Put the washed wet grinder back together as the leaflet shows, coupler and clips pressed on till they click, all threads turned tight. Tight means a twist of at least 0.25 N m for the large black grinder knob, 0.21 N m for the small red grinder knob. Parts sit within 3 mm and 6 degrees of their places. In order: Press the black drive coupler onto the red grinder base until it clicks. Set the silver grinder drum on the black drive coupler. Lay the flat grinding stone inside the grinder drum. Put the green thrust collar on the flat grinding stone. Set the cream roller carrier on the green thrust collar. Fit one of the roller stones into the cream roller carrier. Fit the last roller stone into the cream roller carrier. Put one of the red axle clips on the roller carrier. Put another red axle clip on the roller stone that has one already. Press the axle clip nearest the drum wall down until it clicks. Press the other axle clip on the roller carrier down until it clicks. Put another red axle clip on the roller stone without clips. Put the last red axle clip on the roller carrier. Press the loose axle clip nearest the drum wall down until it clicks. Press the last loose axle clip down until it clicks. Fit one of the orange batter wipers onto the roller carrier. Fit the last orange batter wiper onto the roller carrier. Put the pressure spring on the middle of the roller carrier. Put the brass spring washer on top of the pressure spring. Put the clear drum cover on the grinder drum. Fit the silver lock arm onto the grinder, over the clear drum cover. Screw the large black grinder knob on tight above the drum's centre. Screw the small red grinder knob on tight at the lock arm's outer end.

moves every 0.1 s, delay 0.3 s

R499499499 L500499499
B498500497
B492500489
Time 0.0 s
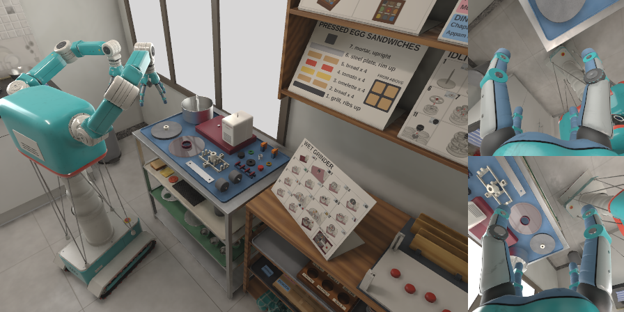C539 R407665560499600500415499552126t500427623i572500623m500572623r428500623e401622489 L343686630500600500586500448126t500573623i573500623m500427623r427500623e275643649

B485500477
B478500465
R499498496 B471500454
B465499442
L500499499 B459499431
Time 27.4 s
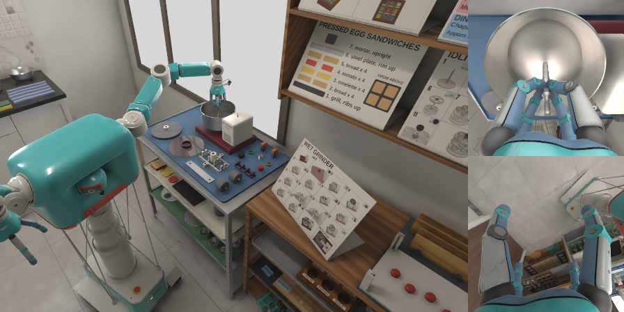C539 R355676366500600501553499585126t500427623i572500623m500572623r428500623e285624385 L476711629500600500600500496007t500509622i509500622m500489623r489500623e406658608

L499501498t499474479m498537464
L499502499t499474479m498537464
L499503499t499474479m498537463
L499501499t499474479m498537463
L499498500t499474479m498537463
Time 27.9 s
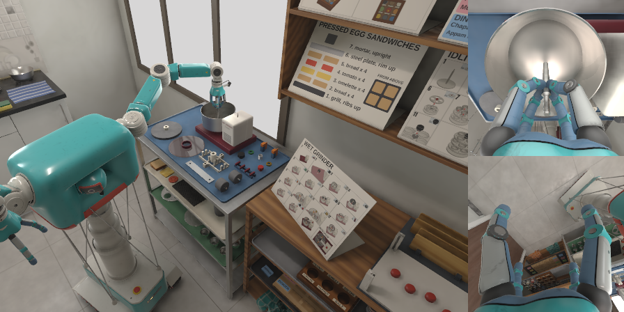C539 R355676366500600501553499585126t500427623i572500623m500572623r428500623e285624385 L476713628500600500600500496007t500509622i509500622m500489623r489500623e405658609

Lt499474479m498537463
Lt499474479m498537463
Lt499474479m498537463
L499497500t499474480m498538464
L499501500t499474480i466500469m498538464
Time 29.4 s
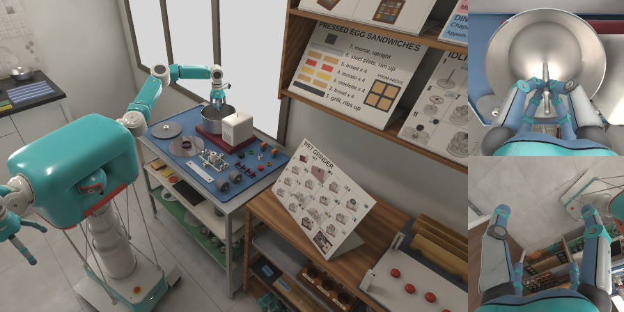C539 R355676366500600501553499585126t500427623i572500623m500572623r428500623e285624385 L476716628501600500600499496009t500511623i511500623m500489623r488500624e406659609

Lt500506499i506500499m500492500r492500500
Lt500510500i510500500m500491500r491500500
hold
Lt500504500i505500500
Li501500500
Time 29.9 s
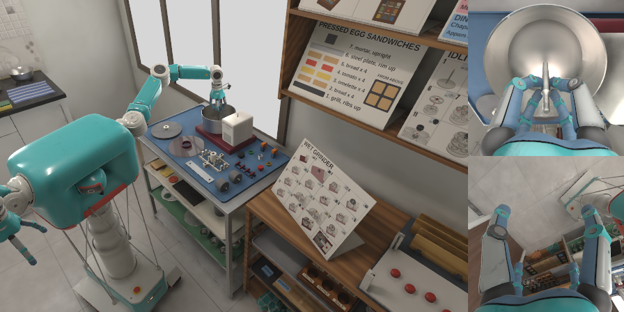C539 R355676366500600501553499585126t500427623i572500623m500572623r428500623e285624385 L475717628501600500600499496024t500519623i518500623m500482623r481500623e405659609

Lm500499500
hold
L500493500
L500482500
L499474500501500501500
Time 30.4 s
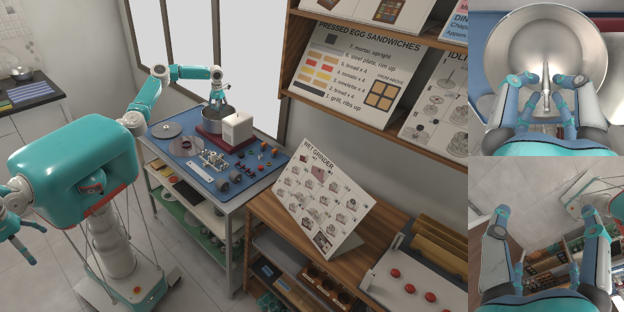C539 R355676366500600501553499585126t500427623i572500623m500572623r428500623e285624385 L475717628501600500600499496032t500523623i523500623m500478623r477500624e405659609

L499470501
L501468500506500505500
L503465498513500512500
L506472495516500515500
L508487493514500513500
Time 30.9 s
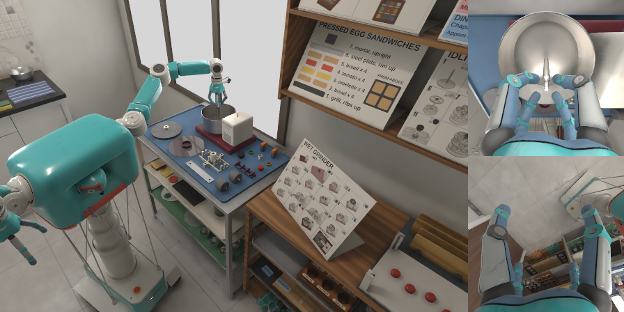C539 R355676366500600501553499585126t500427623i572500623m500572623r428500623e285624385 L475704628497600504600503496032t500523623i523500623m500478623r477500624e407657608

L507498495510500509500
L503500498
hold
hold
hold
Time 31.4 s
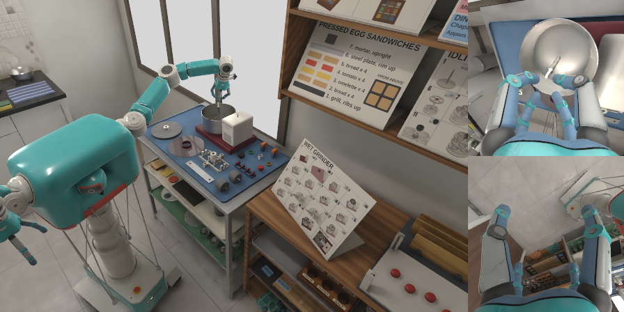C539 R355676366500600501553499585126t500427623i572500623m500572623r428500623e285624385 L478697626479595524597522499032t500523623i522500623m500478623r477500624e418657603

hold
hold
L500500501
hold
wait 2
L493496493496500497500
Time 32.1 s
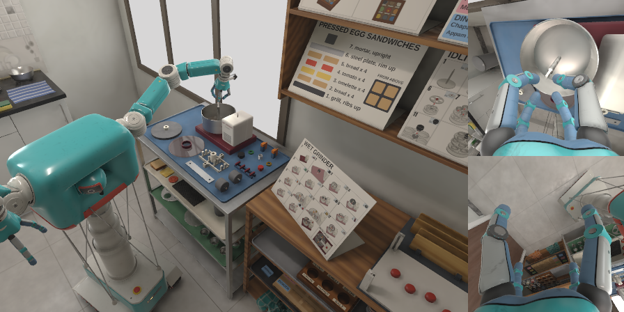C539 R355676366500600501553499585126t500427623i572500623m500572623r428500623e285624385 L478697626479595524597522499032t500523623i522500623m500478623r477500624e419658603

L486494484492500493500e474496510
L477495474488500490500
L473500469486500488500
L476505473488500490500
L484506480490500492500
L493504490
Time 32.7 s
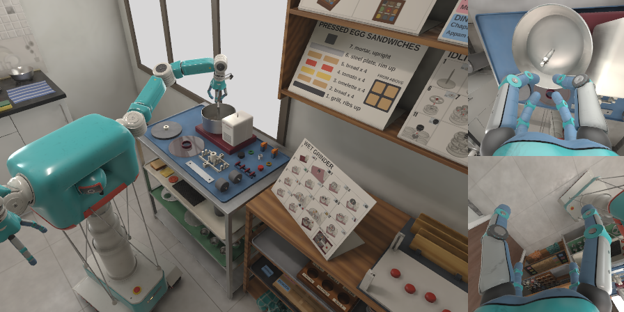C539 R355676366500600501553499585126t500427623i572500623m500572623r428500623e285624385 L472696618490599512599511496032t500523623i522500623m500478623r477500624e403655608

hold
L499499500499500500500
hold
hold
R500493501e501493505 L500494501e498484495
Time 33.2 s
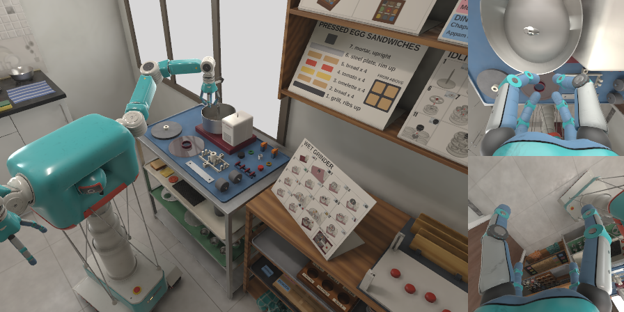C539 R355676366500600501553499585126t500427623i572500623m500572623r428500623e285624385 L466699610499600501600501495032t500523623i522500623m500478623r477500624e395656610

R500485501e500484505 L500485501e497463490
R499477500e500478502 L499477501e497452487
R499474500e500477501 L499474500e499453487
R500475500e500478501 L500475500e500458488
R500478500e500479500 L501477500e501462489
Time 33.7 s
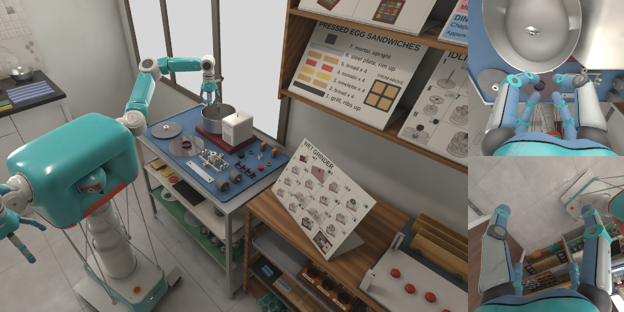C539 R355673366500600501553499585126t500427623i572500623m500572623r428500623e285621387 L466696610499600500600501495032t500523623i522500623m500478623r477500624e394648608

R500484500e500480499 L500483500e502465490
Re500488499 L500492500e502476491
R500498500
hold
hold
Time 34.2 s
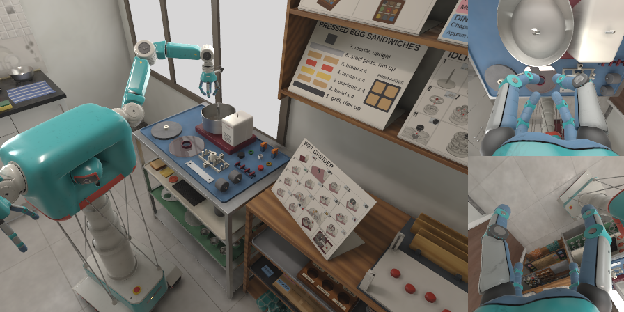C539 R355661366500600501553499585126t500427623i572500623m500572623r428500623e285609387 L466684610499600500600501495032t500523623i522500623m500478623r477500624e395626601

hold
hold
L500499501 B506499501
B518499503
R503500498 B530500508
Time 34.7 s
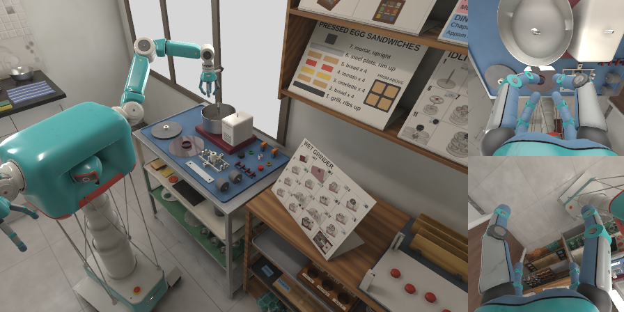C539 R355661366500600501553499585126t500427623i572500623m500572623r428500623e285608387 L466684610499600500600501495032t500523623i522500623m500478623r477500624e395624600

B541501515
B549501519
B557502521
R500499500 B562503522
B564504520
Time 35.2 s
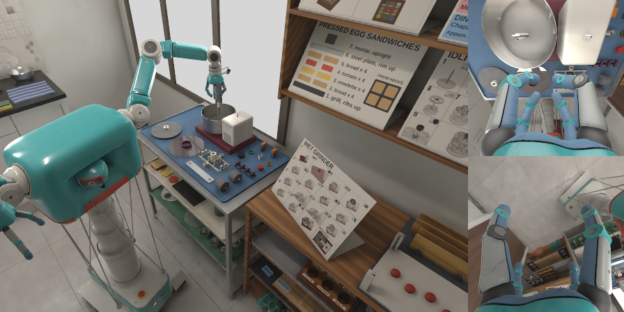C539 R364661359500600501554499584126t500427623i572500623m500572623r428500623e295608380 L477684603500600500600500495032t500523623i522500623m500478623r477500624e406624593

R502499500 B564504518
B561504514
B554504509
B545504505
B535505500
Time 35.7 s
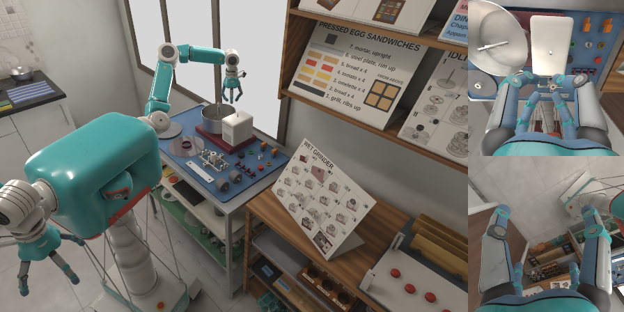C539 R400661343500600501549499587126t500427623i572500623m500572623r428500623e329608360 L498684593499600500600501500032t500523623i522500623m500478623r477500624e427624579

B523505495
B510505490
B502505496
B498505514
B497504533
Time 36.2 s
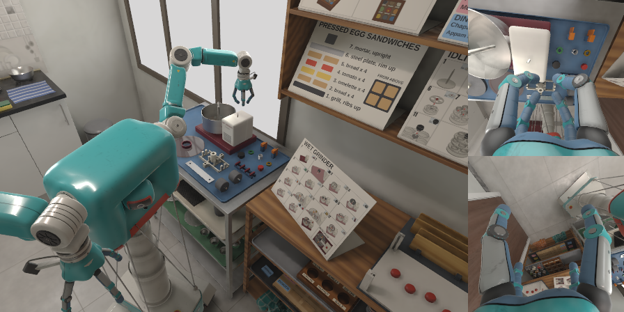C539 R424661333500600501545499589126t500427623i572500623m500572623r428500623e352608347 L511684587499600500600501505032t500523623i522500623m500478623r477500624e440624570

L500499501500499500500 B497505551
R501499500 L499499502 B496505564
B496506572
L498499500 B496507577
R501499501 L499499500 B496508581
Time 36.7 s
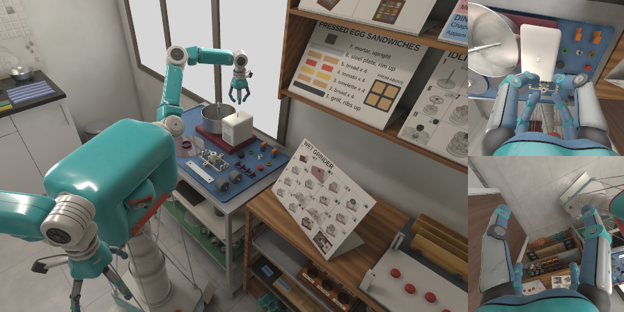C539 R432661336500600501538499593126t500427623i572500623m500572623r428500623e362608344 L499684596499600500599501513032t500523623i522500623m500478623r477500624e427624574

B496509583
B497510583
B497511577
B498512568
B499513557
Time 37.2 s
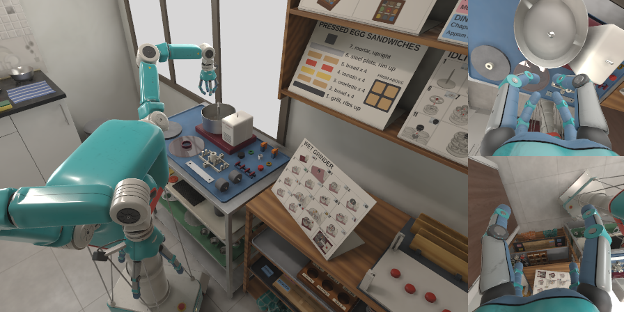C539 R457661349500600501513499599126t500427623i572500623m500572623r428500623e388608339 L455684617499600500593500538032t500523623i522500623m500478623r477500624e392624578

R499499499 L500499500 B499514543
L502499500 B499515527
B499515514
R499499499 L502499499
hold
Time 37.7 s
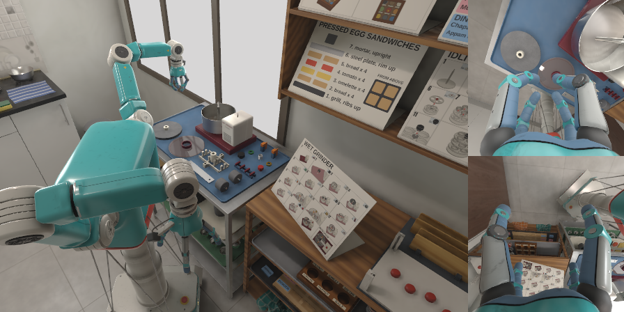C539 R475661363499600501494499600126t500427623i572500623m500572623r428500623e407608339 L421684626500600500583500555032t500523623i522500623m500478623r477500624e369624575

hold
hold
L493510501500500502500 B500500500
L487522502501499505500
L481535503501499507500
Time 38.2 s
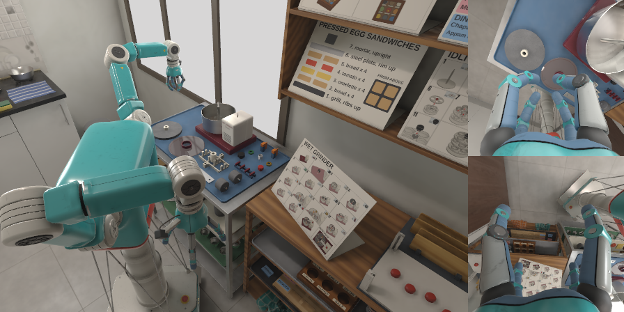C539 R476661363500600501492499600126t500427623i572500623m500572623r428500623e408608339 L419684626499600500583501556032t500523623i522500623m500478623r477500624e369624575

L477543504501499508500
L476549504502498508500
L478550504502498508500
L480551503501499508500
L482551503501499508500
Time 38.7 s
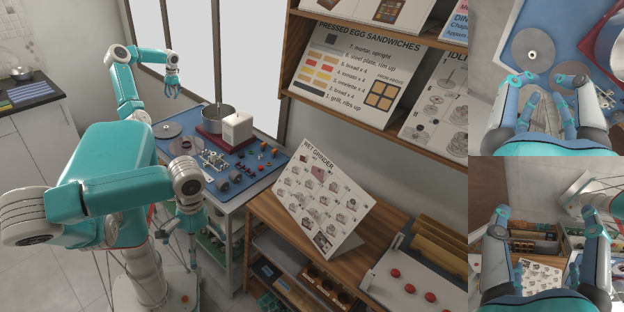C539 R476661363500600501492499600126t500427623i572500623m500572623r428500623e408608339 L410700627488599501581509558032t500523623i522500623m500478623r477500624e370625577

L485552503502498508500
L489551502502499508500
L493542501502499507500
L496531500502499505500
L499516500
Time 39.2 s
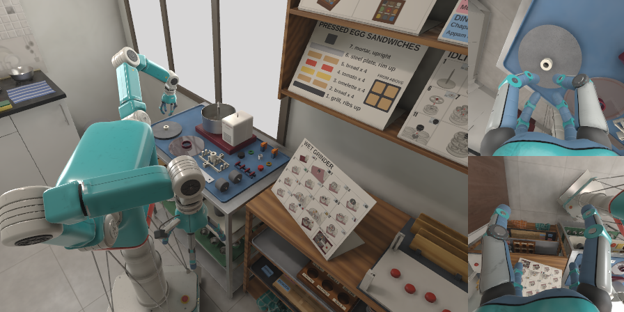C539 R476661363500600501492499600126t500427623i572500623m500572623r428500623e408608339 L400729629474596503577519561032t500523623i522500623m500478623r477500624e379633586

hold
L500499500
hold
Lt500492500i511500500m500489500r508500499
Lr508500500
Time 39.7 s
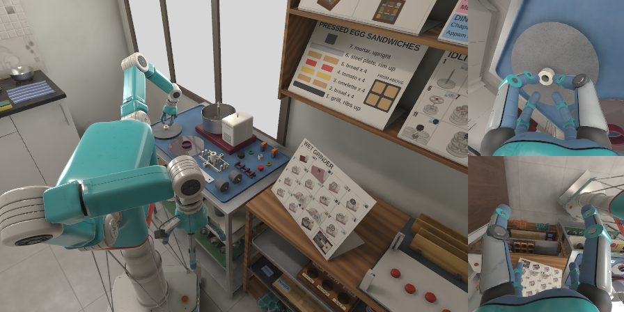C539 R476661363500600501492499600126t500427623i572500623m500572623r428500623e408608339 L399740629468595505576523562032t500523623i522500623m500478623r477500624e383637589

Li512500500m500489500r509500500
Lm500493500r506500500
hold
hold
hold
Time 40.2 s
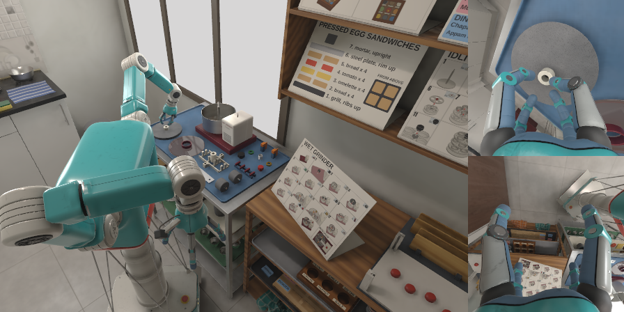C539 R476661363500600501492499600126t500427623i572500623m500572623r428500623e408608339 L399740629468595505576523561034t500516623i532500623m500468623r484500624e383637589

Lm500499500
hold
hold
L501509500499495500500
L502518500499491501500
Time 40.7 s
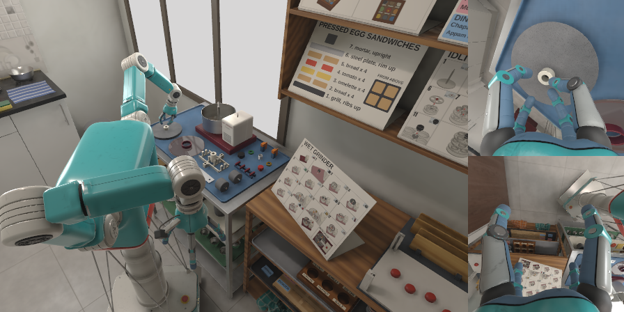C539 R476661363500600501492499600126t500427623i572500623m500572623r428500623e408608339 L399740629468595505576523561037t500515623i536500623m500464623r488500623e383637589

L502521500
L500518500500498500500
L498512500
L497506500
hold
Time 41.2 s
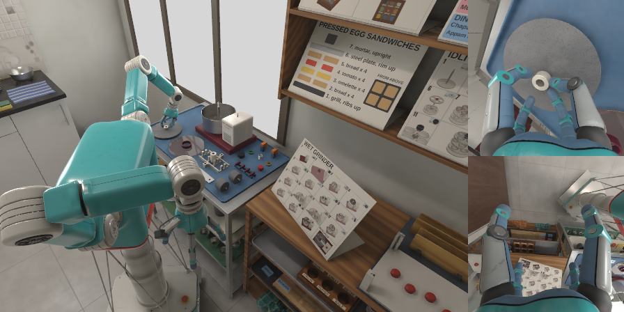C539 R476661364499600501492499600126t500427623i572500623m500572623r428500623e408608339 L400748629467594501570524567038t500515623i536500623m500464623r488500623e386643592

Lt500502501
Lt500503502r501500500
Lt500504503
Lt500498501i496500500m500504500r504500500
Lt500496500m500505500r505500500
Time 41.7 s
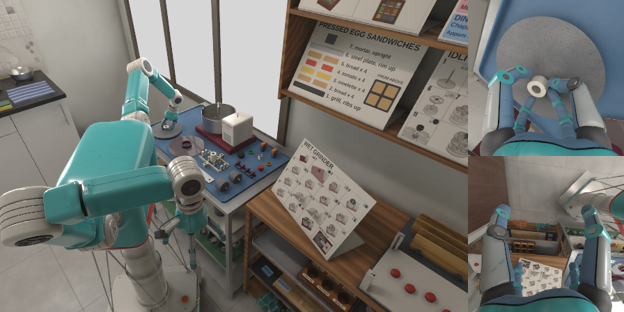C539 R476661363500600501492499600126t500427623i572500623m500572623r428500623e408608339 L399750629468595501570523567037t500514622i536500623m500464623r488500623e386644593

Lt500495500i495500500m500505500r506500500
L498501499t500495500i495500500m500505500r501500499
Lt500496500i496500500m500505500
L497500500t500495500i496500500m500505500
Lt500501500i496500500m500505500
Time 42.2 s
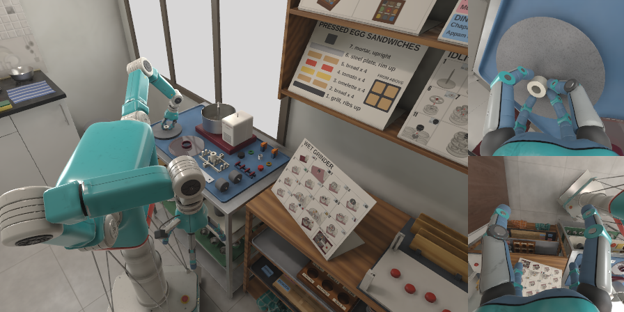C539 R476661363499600501492499600126t500427623i572500623m500572623r428500623e408608339 L399750629468595501570523567029t500510623i533500623m500468623r492500624e386644593

Li496500500m500500499
Lt500499499i500500501m500502499
Lt500487493i484500494m500518493r516500490
Lt500477485i469500483m500533483r530500477
Lt500471476i460500472m500541472r536500465
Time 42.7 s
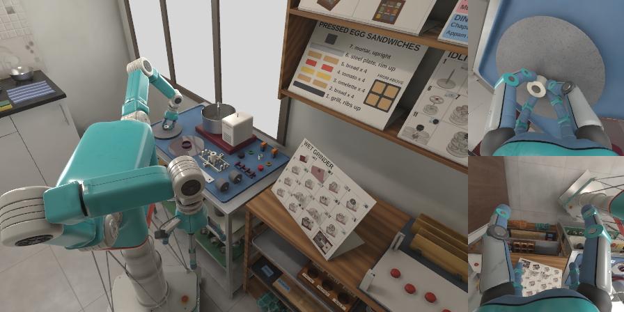C539 R476661363499600501492499600126t500427623i572500623m500572623r428500623e408608339 L399750629468595501570523567024t500508623i528500623m500471623r491500623e386644593

L497497500t500473477r535500466
L497486500500501500500t500474479
L500471500500503500500t500475479r534500467
L512453500501508500500t500476480m500541472e485478488
L525443498501511499500
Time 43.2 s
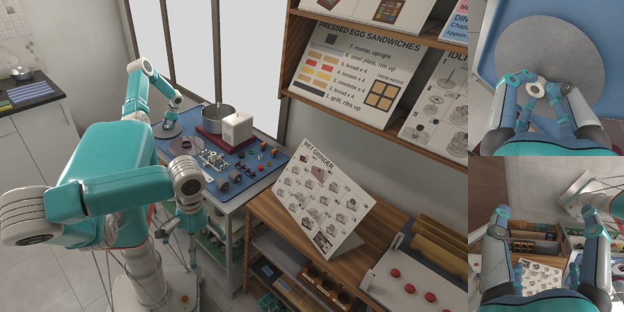C539 R476661364499600501492499600126t500427623i572500623m500572623r428500623e408608339 L399750629468595500571523567017t500504621i526500623m500473623r495500621e386643592

L536439498500512499500
L543444497500513500500
L549451497500513500500
L552456497500512500500
L554459497500512500500i460500471r532500468
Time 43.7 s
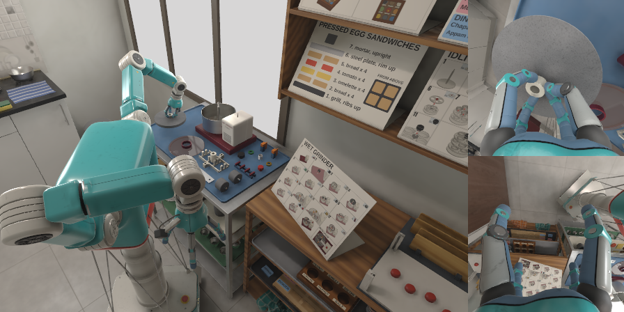C539 R476661364500600501492499600126t500427623i572500623m500572623r428500623e408608339 L413724629470595507582522552017t500503621i526500623m500473623r495500621e380634587

L554460496501512500500
L554460496501511500500
L554460496501511500500
L555462496501512500500
L555465495501513501500t500477481i460499471m501541471
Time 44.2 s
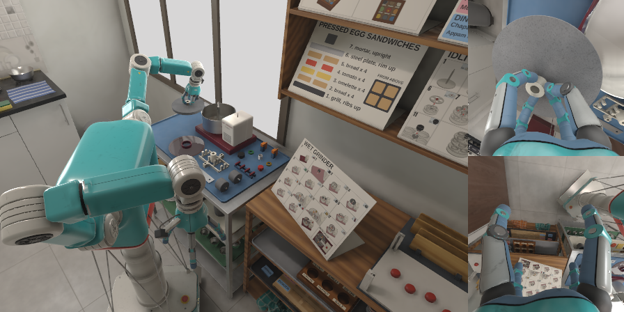C539 R476661364500600501492499600126t500427623i572500623m500572623r428500623e408608338 L439706628473595513591521535017t500503621i526500622m500473623r495500621e387640591

L557473494501515501500e561524497
L555485494502517501500e556510490
L539503495503515501500e536506492
L520516497502511501500e515507497
L505514499501506501500e504505500
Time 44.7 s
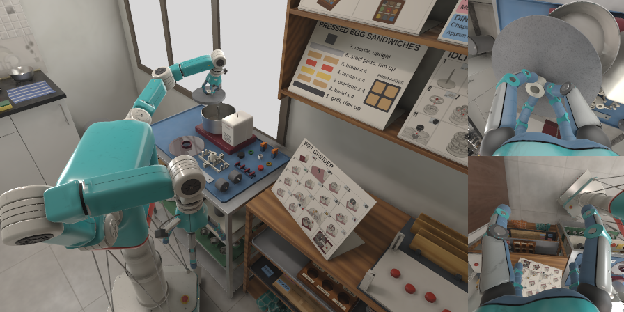C539 R476661364500600501492499600126t500427623i572500623m500572623r428500623e408608338 L470691627476595519597522512017t500503621i526500622m500473623r495500621e412657595

L500504500t501477482i460499471m501541471r532499469
Lt501477482i460499471m501541471r532499469
Lt501477482i460499471m501541471r532499469
Lt501477482i460499471m501541471r532499469
Lt501477482i460499471m502541471r532499469
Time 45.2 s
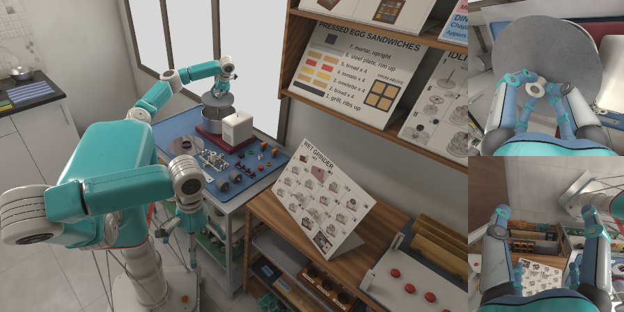C539 R476661364499600501492499600126t500427623i572500623m500572623r428500623e408608338 L478697626478595523597523499017t500503621i526500622m500473623r495500621e422660593

L498494498501500501500t501477482i460499471m502541471r532499469
L498494497t501477482i460499471m502541471r532499469
Lt501477482i460499471m502541471r532499469
Lt501477482i460498470m502541471r532499469
Lt501477482i460498470m502541470r532498469
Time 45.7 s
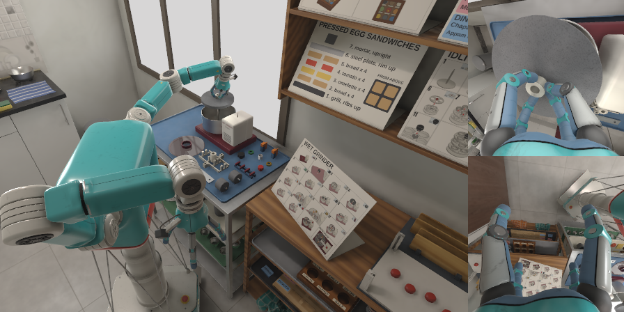C539 R476661364499600501492499600126t500427623i572500623m500572623r428500623e408608339 L478697626478595523597523499017t500504621i526500622m500473623r495500621e422660593

Lt501478482i460498470m502541470r532498469
L500495498500500499500t501478482i460498470m502541470r532498469
L501496498497501498500t501478482i460498470m502541470r532498469
L501502497496501498500t501478482i460498470m502541470r532498469
L501512498498500499500t501478482i460498470m502541470r532498469
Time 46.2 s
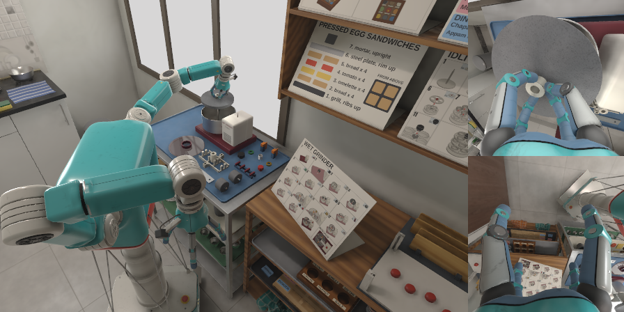C539 R476661364499600501492499600126t500427623i572500623m500572623r428500623e408608339 L478697626478595523597523499017t500504622i526500622m500473623r495500621e421660593

L500515498t501478482i460498470m502541470r532498469
L499512499500500500500t501478483i460498470m502542470r532498470
L499506499t501478483i460498470m502542470r532498470
L499503498t501478483i460498470m502542470r532498470
L499501498t501478483i460498470m502542470r531498470
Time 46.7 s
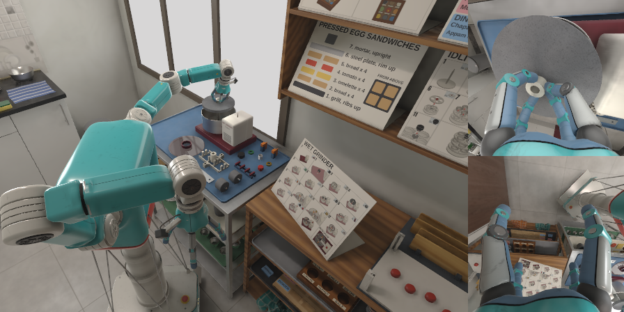C539 R476661364499600501492499600126t500427623i572500623m500572623r428500623e408608339 L479704626481596519598520497017t500504621i526500622m500473623r495500621e421662594

Lt501478483i460498470m502542470r531498470
Lt501478483i460498469m502542470r531498470
Lt501478483i460498469m502542470r531498470
Lt501478483i460498469m502542470r531498470
Lt501478483i460498469m502542469r531498470
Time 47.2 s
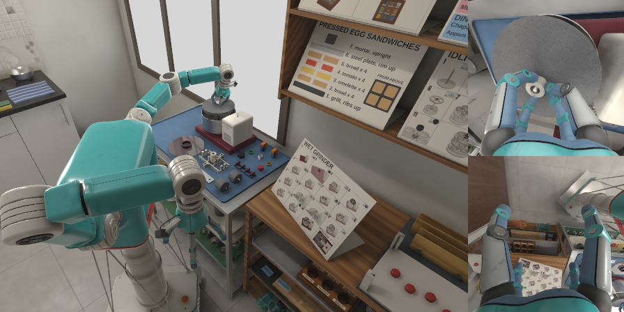C539 R476661364499600501492499600126t500427623i572500623m500572623r428500623e408608339 L479708625481596519598520497017t500504622i526500622m500473623r495500622e420663594

Lt501479483i460498469m502542469r531498470
L500493499t501479483i460498469m502542469r531498470
Lt501479484i460498469m502542469r531498470
Lt501479484i460498469m503542469r531498470
Lt501479484i460498469m503542470r531498471
